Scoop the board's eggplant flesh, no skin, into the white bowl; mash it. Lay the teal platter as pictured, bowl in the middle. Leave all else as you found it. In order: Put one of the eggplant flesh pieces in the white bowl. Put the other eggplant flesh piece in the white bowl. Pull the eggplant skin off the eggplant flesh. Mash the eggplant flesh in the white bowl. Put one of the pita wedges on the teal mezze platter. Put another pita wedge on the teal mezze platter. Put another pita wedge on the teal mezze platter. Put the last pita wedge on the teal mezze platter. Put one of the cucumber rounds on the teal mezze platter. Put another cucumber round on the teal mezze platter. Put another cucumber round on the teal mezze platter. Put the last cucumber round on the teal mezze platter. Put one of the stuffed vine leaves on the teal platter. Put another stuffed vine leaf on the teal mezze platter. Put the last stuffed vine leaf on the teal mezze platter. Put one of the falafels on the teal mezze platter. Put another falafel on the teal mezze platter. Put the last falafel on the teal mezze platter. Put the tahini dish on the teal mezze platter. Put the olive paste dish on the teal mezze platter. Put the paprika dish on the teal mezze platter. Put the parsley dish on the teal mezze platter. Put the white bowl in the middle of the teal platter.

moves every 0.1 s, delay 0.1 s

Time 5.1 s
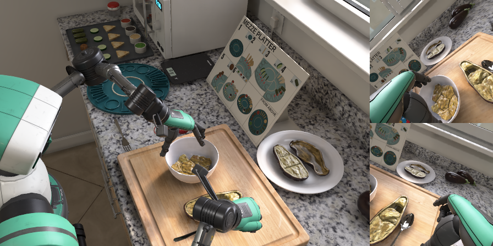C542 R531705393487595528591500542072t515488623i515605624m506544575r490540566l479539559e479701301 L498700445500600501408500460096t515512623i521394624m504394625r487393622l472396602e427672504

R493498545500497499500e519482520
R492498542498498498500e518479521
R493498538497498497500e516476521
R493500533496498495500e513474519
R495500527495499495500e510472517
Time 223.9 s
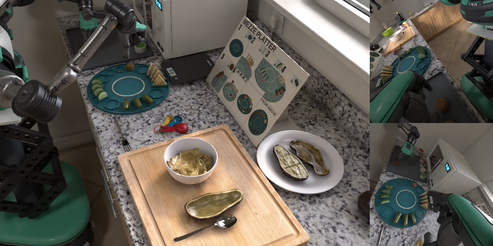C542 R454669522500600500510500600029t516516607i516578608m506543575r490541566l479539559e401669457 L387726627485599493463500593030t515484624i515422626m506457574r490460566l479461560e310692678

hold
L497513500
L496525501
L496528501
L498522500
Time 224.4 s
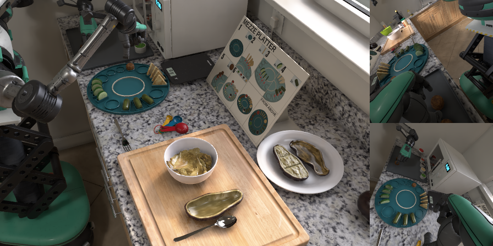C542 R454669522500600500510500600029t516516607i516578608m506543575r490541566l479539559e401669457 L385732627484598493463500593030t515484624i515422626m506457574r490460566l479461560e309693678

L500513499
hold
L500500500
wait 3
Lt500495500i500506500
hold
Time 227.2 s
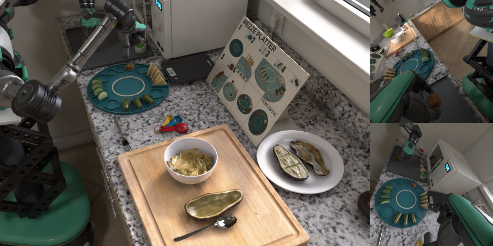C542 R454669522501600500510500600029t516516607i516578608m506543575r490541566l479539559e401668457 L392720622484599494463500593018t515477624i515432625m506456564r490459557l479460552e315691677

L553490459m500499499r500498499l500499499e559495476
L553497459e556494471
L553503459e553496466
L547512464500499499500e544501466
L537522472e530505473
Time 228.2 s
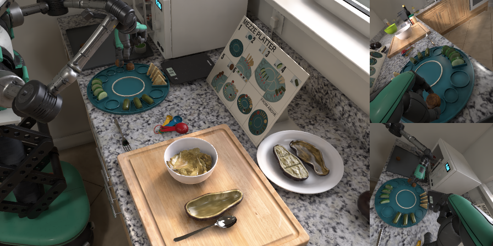C542 R454669522500600500510500600029t516516607i516578608m506543575r490541566l479539559e401669457 L428731597483598493462500592018t515477624i515432625m506455562r490457556l478458551e354694657

hold
hold
L500503500
L500507500
L500509500
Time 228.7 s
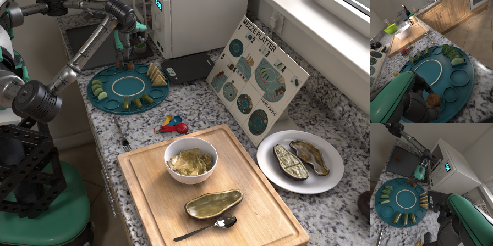C542 R454669522500600500510500600029t516516607i516578608m506543575r490541566l479539559e401669457 L428732597484598493462500592018t515477624i515432625m506455562r490457556l478458551e354695657

L500509499
L500509499
L499508500
L499505500
hold
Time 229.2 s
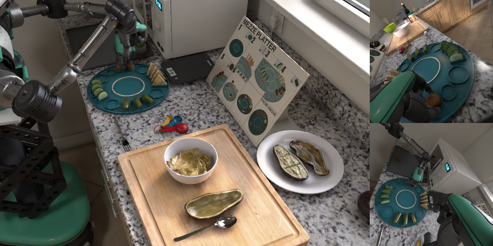C542 R454669522500600500510500600029t516516607i516578608m506543575r490541566l479539559e401669457 L428736597484598493462500592018t515477624i515432625m506455562r490457556l478458551e353697657

hold
Lt500494499i501506499
Lt501500500i500501500
Lt500501500i500499500
Lt500502500i500498500
Lt500502500i500498500
Lt500503500i500497500
Lt500508500i500492500m500501504r500500503l500501503
Lm500502507r500501504
Lt500504500m500501508r500502507l501502506
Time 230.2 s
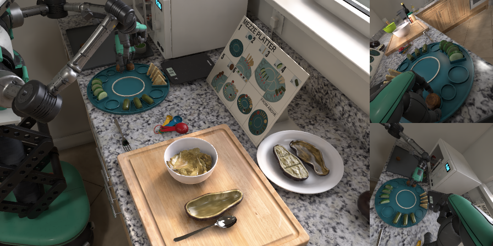C542 R454669522500600500510500600029t516516607i516578608m506543575r490541566l479539559e401669457 L428736597484598493462500592025t515481624i514427626m506455563r490457556l478459551e353697657

Lt500499500m500501507
Lt500498500m500500505r500500504l500500503
Lr500500502l500500502
Lr500500502l500500502
Lm500500501
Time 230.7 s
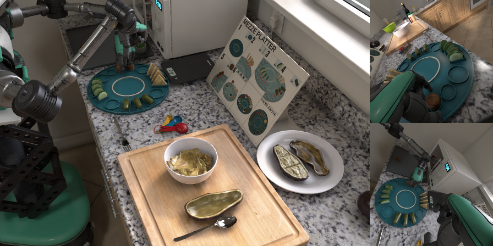C542 R454669522500600500510500600029t516516607i516578608m506543575r490541566l479539559e401669457 L428736597484598493462500592030t515484624i514422625m506457573r490459564l478460558e353697657

L500492500
L500480500r500501501
L495469505
L485464515e488484514
L472467527e476486524
L463474537e464490530
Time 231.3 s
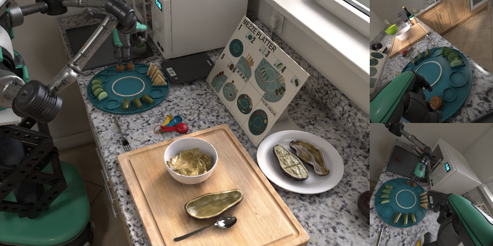C542 R454669521500600500510500600029t516516607i516578608m506543575r490541566l479539559e401669457 L425726599484598493462500592030t515484624i515422625m506457574r490460566l478461559e351693660

L457482543
L455487546500501501500
L454493546
L454499546500501500500
L454505546e445499517
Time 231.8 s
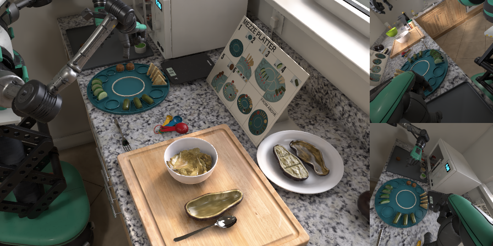C542 R454669522500600500510500600029t516516607i516578608m506543575r490541566l479539559e401669457 L401717622484599494462500592030t515484624i515422625m506457574r490460566l478461559e323691675

L454509546500501501500e444497513
L461515539
L474523526500501501500
L487521514
L495513506
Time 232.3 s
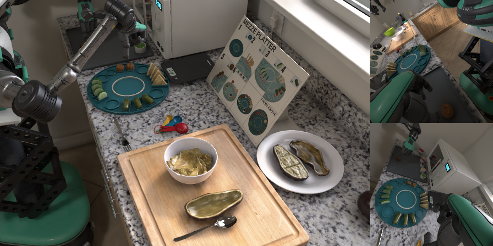C542 R454669522500600500510500600029t516516607i516578608m506543575r490541566l479539559e401669457 L383723639485599493463501593030t515484624i515422625m506457574r490460566l478461559e304691678

hold
hold
hold
L497512500
L495524501
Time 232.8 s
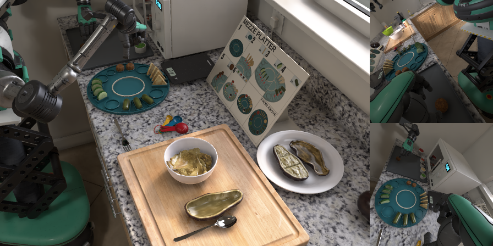C542 R454669522500600500510500600029t516516607i516578608m506543575r490541566l479539559e401669457 L381728640484599494463500593030t515484624i515422625m506457574r490460566l478461559e301691678

L495528501
L498523501
L499513500
L500504500
hold
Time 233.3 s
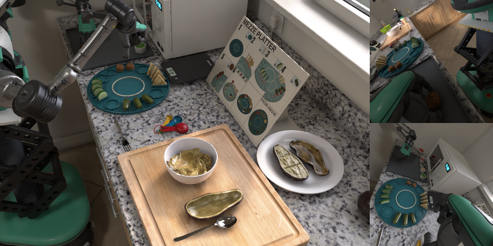C542 R454669522500600500510500600029t516516607i516578608m506543575r490541566l479539559e401669457 L380737640484598493463500593030t515484624i515422625m506457574r490460566l478461559e300693678

hold
Lt500497500i501503500
Lt500495500i501506500
hold
Lt500496500i500505500
Lt500496500i500505500
Li500505500
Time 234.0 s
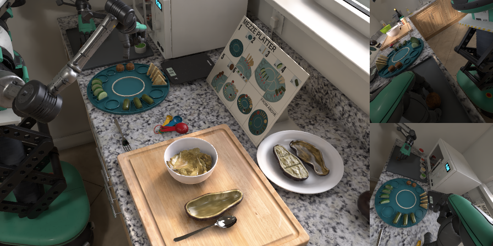C542 R454669522500600500510500600029t516516607i516578608m506543575r490541566l479539559e401669457 L380737640484599493463500593021t515479624i515428626m506457574r490460566l478461559e300693678

Lt500496500i500505500
Lt500499500i500502500
Lt500494499i500506499m500500499r500500499
Lt500492498i501508498m500500497r500500497l501500497
Li501509498
Lt500490498i501510497m500500497r500500497
Lt501490498m500500497r500500497l500500498
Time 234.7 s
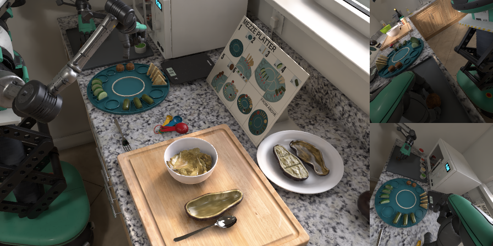C542 R454669522500600500510500600029t516516607i516578608m506543575r490541566l479539559e401669457 L380737640484599493463500593018t515477624i515432626m507457572r490460563l479460557e300693678

Li501510498m500500497l500500498
Lm500500497r500500497l500499498
L500498500t501489498m500500497r500500497l501499498
L500486500i501511497m500500497l500499498
L500471499m500500497r500499498l500499498
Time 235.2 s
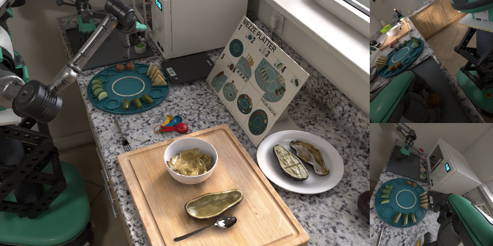C542 R454669522500600500510500600029t516516607i516578608m506543575r490541566l479539559e401669457 L380737640484598493463500593017t515477624i515432626m507457567r490460559l479460554e300693678

L503462494500499500500m500500497
L509462486500497500500m500499498r500499499l500499498
L521470472500494501500e526493499
L532478458500492501500m500498499r499499499
L538486450500490500500
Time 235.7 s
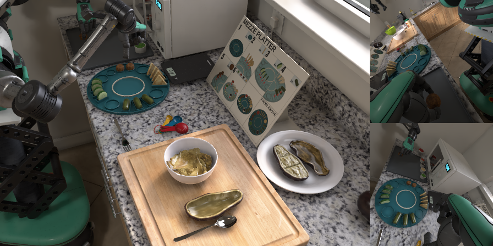C542 R454669522501600500510500600029t516516607i516578608m506543575r490541566l479539559e401669457 L384721635484599493459500591018t515477624i515432625m507456563r491459557l478458551e305691678

L539491447499489500500t501487497i502511497r499499499
L538495447499489500500i502512497r500498499
L538499447500489500500e546496483
L539503447500489499500e543494481
L537508449500489499500
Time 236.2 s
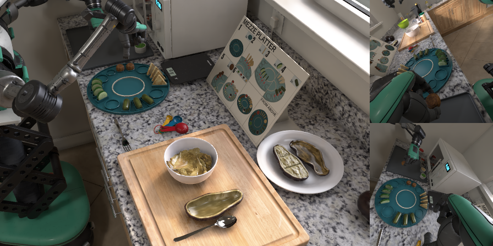C542 R454669522500600500510500600029t516516607i516578608m506543575r490541566l479539559e401669457 L405716609484598490443499582018t515476624i515432625m507455563r490457556l478458551e329690673

L530518460500491499500
L521526473500494499500
L511531486
L503530496
L500520500500499499500
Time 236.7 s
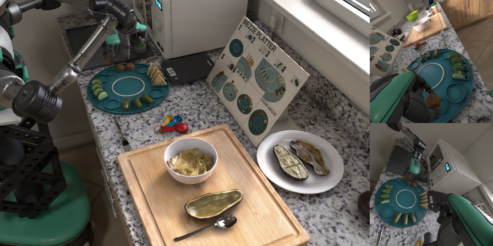C542 R454669522500600500510500600029t516516607i516578608m506543575r490541566l479539559e401668457 L419727591486598489433499575018t515476624i515432625m507455563r490457556l478458551e344693665

hold
L500500500
hold
L500501500
L499505499
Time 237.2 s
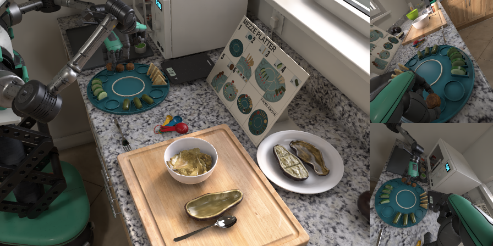C542 R454669522500600500510500600029t516516607i516578608m506543575r490541566l479539559e401668457 L419731592487598489433499574018t515476624i515432625m507455563r490457556l478458551e343694666

L499510498
L499513499
L499513499e498503501
L499508500e498500501
L500502500500500499500
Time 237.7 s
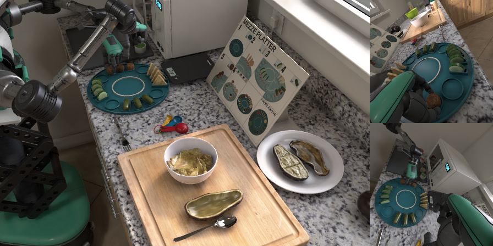C542 R454669522500600500510500600029t516516607i516578608m506543575r490541566l479539559e401668457 L419736591486598489433499574018t515476624i515432625m507455563r490457556l478458551e343696666

L500501500
hold
Lt500491498i501509498
Lt500497500i500503500
Lt500501500i500499500
Lt500501500i500499500
Lt500502500i500498500
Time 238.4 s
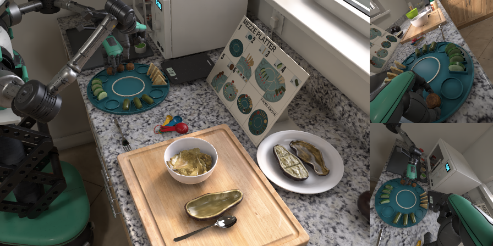C542 R454669522500600500510500600029t516516607i516578608m506543575r490541566l479539559e401668457 L419736591487599489433500574020t515478624i515431626m507455563r490457556l478458551e343695666

Lt500502500i500498500
Lt500506500i500493500m500501502r500501501l500501501
Lt500512500i500488500m500501505r500500503
Lt500513500i500486500m500501506r500501504l500501504
Lt500509500m500500506r500500505l501503505
Lt500508500m500500506r500502506l501502506
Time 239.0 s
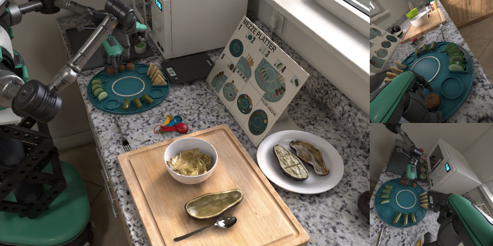C542 R454669522500600500510500600029t516516607i516578608m506543575r490541566l479539559e401668457 L419736591487599489433500574034t515486624i515419626m507456567r490457558l478459552e343695666

Lt500508500m500501505r500501504
Lt500509500l500499503
Lt500509500r500500502l500500502
Lt500510500
Lt500511500
Lt500512500r500501501
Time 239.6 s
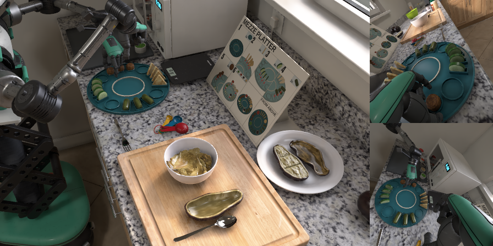C542 R454669521500600500510500600029t516516607i516578608m506543575r490541566l479539559e401668457 L419736591487599488433500574038t515488624i515414626m507457574r490459565l479461559e343695666

Lt500512499
Lt499512499
Lt499512499
L499499501t499511499m500500501
L499489502
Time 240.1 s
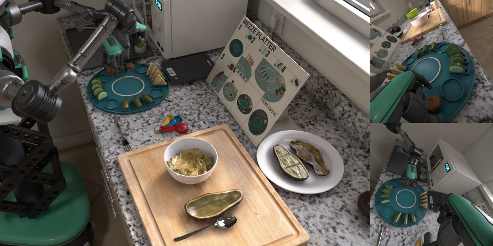C542 R454669521500600500510500600029t516516607i516578608m506543575r490541566l479539559e401668457 L419736591487599489433500574041t515492624i515414626m507457574r490460566l479461559e343695666

L499476503t500503500
L501466513502502497500t500494501
L503465525504505494500t500492501
L507469541507507490500t500493500
L508476553508509488500e482489512
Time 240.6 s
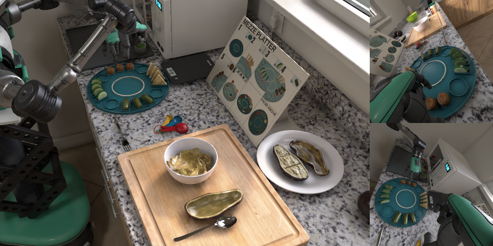C542 R454669521500600500510500600029t516516607i516578608m506543575r490541566l479539559e401668457 L420723598493599493436501577044t515495625i515414625m507457574r490460566l479461559e342691667

L509481559509510487500e479491513
L509483560509510486500
L509484559509510485500
L509485560509510485500
L508487560508510485500
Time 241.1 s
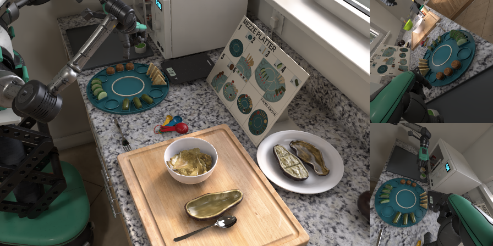C542 R454669522500600500510500600029t516516607i516578608m506543575r490541566l479539559e401669457 L425713632520598510453501588042t515492624i515414625m507457574r490460566l479461559e330688673

L508490558508510485500e485501506
L506502545506507488500e487502505
L505513530504505492500
L502513514
L501505504
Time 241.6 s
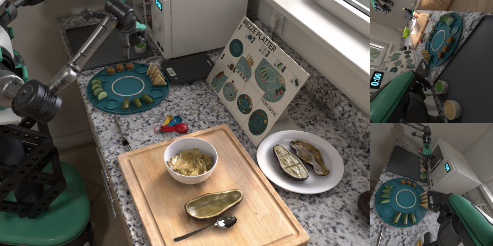C542 R454669522500600500510500600029t516516607i516578608m506543575r490541566l479539559e401668457 L428714652538591515463500593042t515492624i515414625m507457574r490460566l479461559e324689675

hold
hold
hold
hold
L504512503500500501500
L509525505
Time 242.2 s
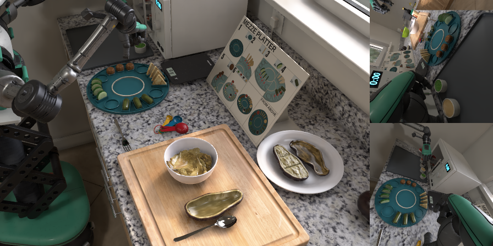C542 R454669522500600500510500600029t516516607i516578608m506543575r490541566l479539559e401668457 L428714653538591515463500593042t515492624i515414625m507457574r490460566l479461559e324690675

L512532507499500502500
L512530507499500502500
L510527506
L508523504
L507520503
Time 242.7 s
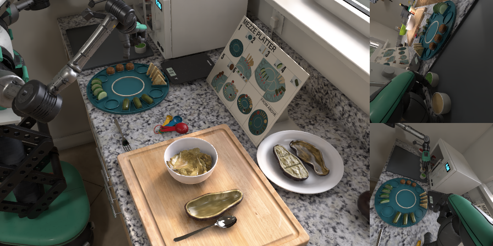C542 R454669522500600500510500600029t516516607i516578608m506543575r490541566l479539559e401668457 L433729656535593513464500593042t515492624i515414625m507457574r490460566l479461559e328695673

L506517502
L504511502e503500499
hold
L500499500
hold
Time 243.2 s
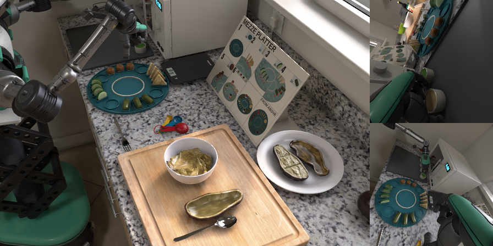C542 R454669522500600500510500600029t516516607i516578608m506543575r490541566l479539559e401669457 L436735657535593514463500593042t515492624i515414625m507457574r490460566l479461559e330697672

Lt500497500i500502500
Lt500495500i500504500
Li500505500
Lt500496500i500505500
Lt500496500i500505500
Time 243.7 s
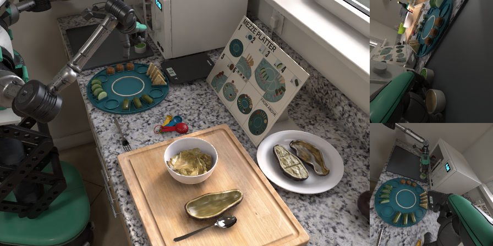C542 R454669522500600500510500600029t516516607i516578608m506543575r490541566l479539559e401668457 L436735657535593514463500593035t515488624i515418626m507457574r490460566l479461559e330697672

Li500505500
Lt500497500i500505500
Lt500496500i500501500
Lt501497500i501504500
Lt501492500i501509499m500500498r500500498l500499498
Lt501487498i501515497m500500497r500500497l501500497
Lt501486498m500500497l501499497
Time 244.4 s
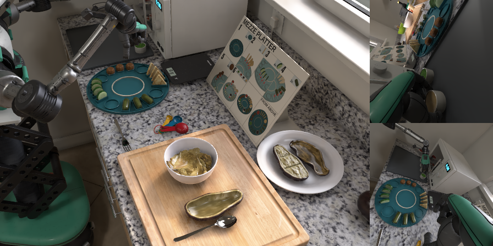C542 R454669522500600500510500600029t516516607i516578608m506543575r490541566l479539559e401669457 L435735657535592514463500593029t515484624i515424625m507457573r490460564l478461558e330697672

Lt501484497i501516497m500500497r500500497l501499497
Li502515498m500500497r500500497
Lm500500497l500500498
Lm500500497r500500497l500500498
hold
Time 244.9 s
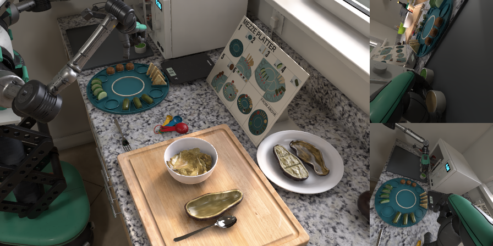C542 R454669522500600500510500600029t516516607i516578608m506543575r490541566l479539559e401669457 L435735657535593514463500593028t515483624i515424626m507457568r490460560l479460554e330697672

L499497500m500500497r500499497l500499498
L498485499
L497471497m500500497r500499498l500499498
L497462490500499500500
L498462480500498501500
L504472462500496501500m500499499r499499499l500499499
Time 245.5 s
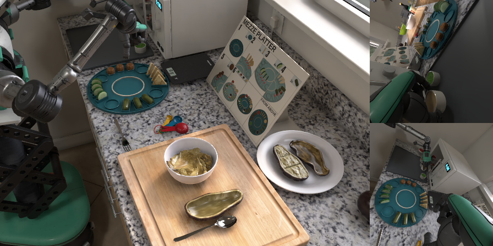C542 R454669522500600500510500600029t516516607i516578608m506543575r490541566l479539559e401668457 L435726655535593514463500593028t515483624i515424626m507457564r490459557l478459551e330694673

L509485445500495500500e514490494
L512493435500494500500
L512492433500494500500
L513494433500494500500
L514494434500493500500
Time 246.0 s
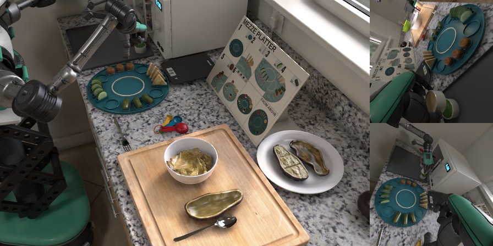C542 R454669522500600500510500600029t516516607i516578608m506543575r490541566l479539559e401668457 L440717629533593517455499589029t515483624i515424626m507456563r490458556l478458551e338689669

L516496434499493500500e533489474
L518497435499494499500e535488469
L520498436500494499500e535489464
L522500437500493500500e535491457
L524501437500493500500e534492451
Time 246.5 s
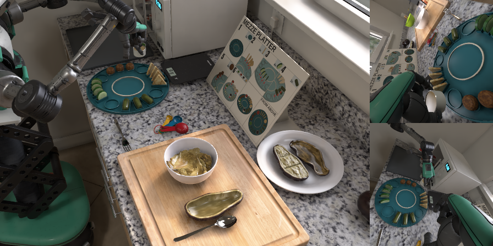C542 R454669522500600500510500600029t516516607i516578608m506543575r490541566l479539559e401669457 L450715596531593521445500583029t515483624i515424626m507456563r490458556l478458551e356684655

L526501438500493499500e531493446
L526503438500494499500e527495441
L526503441500494499500e521492438
L521512452500495499500e514496446
L515521466500496499500
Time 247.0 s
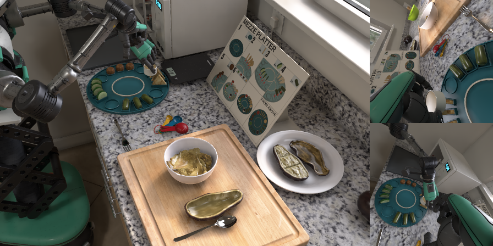C542 R454669522500600500510500600029t516516607i516578608m506543575r490541566l479539559e401668457 L464717565528593525435499576028t515483624i515424626m507456563r490458556l478458551e373680627

L509527483
L503529495499499499500
L501520502
hold
hold
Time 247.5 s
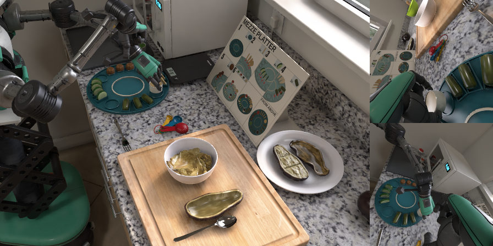C542 R454669522500600500510500600029t516516607i516578608m506543575r490541566l479539559e401668457 L468729555527593525432500574028t515483624i515424626m507456563r490458556l478458551e375685616

hold
L500502501
L500505501500500501500
L500507502
L500506501499500501500
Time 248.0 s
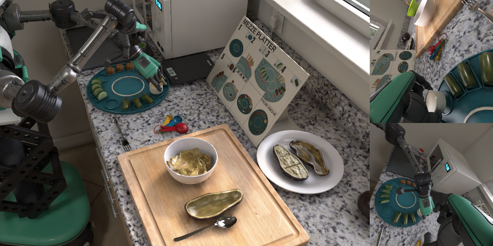C542 R454669522500600500510500600029t516516607i516578608m506543575r490541566l479539559e401668457 L468730556527593525432500574028t515483624i515424626m507456563r490458556l478458551e375685616

L500506501
L500505500
L501504501
L502502501
L500501501
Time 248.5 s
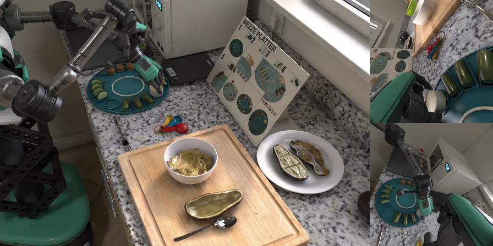C542 R454669522500600500510500600029t516516607i516578608m506543575r490541566l479539559e401668457 L468733556526593524432500574029t515484624i515424626m507456563r490458556l478458551e375687616

L498501502
L497502500
L498502498
L500502498
L502501498
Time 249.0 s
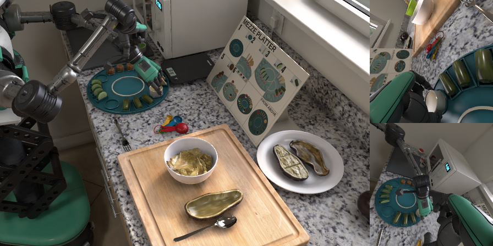C542 R454669522500600500510500600029t516516607i516578608m506543575r490541566l479539559e401668457 L468734556526593524432500574029t515483624i515424626m507456563r490458556l478458551e375687617

L502502500
L502503502
L501503502
L500504502
hold
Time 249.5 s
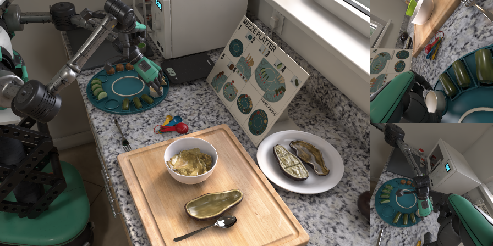C542 R454669522501600500510500600029t516516607i516578608m506543575r490541566l479539559e401668457 L468734555527593524433500574029t515484624i515425626m507456563r490458556l478458551e375688616

hold
Lt501489499i501511498r500499500
Lt500496500i500504500
Lt500501500i500499500r500501500
Lt500501500i500499500r500501500
Lt500502500i500498500
Lt500502500i500498500
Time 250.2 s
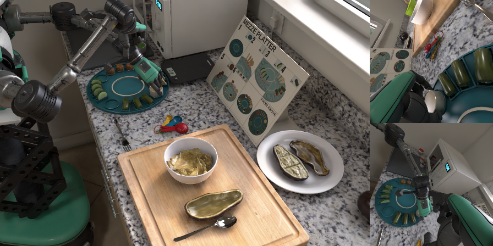C542 R454669521500600500510500600029t516516607i516578608m506543575r490541566l479539559e401668457 L468735556526593524433500574031t515485624i515423626m507456563r490459556l478458551e375688616

Lt500506500i500494500m500500502r500500501l500501501
Lt500507500i500491500m500501506r500502503l501503503
Lt500505500i500494500m500500506r500501506l500501504
Lm500500506r500501504l501502504
Lm500500505r500500503l501501505
